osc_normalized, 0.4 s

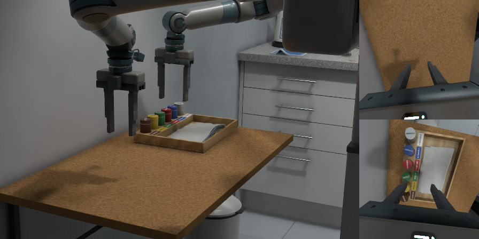R 617 -268 907, 1 0 -100, -100 -4 -1, 80. L 548 181 907, 0 0 -100, -100 -4 0, 58. Base. Camera -316 1546 1365, 43 -86 -26, -89 -45 1

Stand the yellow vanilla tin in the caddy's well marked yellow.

[-0.400, -0.336, 0.087, 0.000, 0.000, 0.000, -0.25, -0.002, -0.002, 0.001, 0.000, 0.000, 0.000, 0.10, 0.000, 0.000, 0.000]
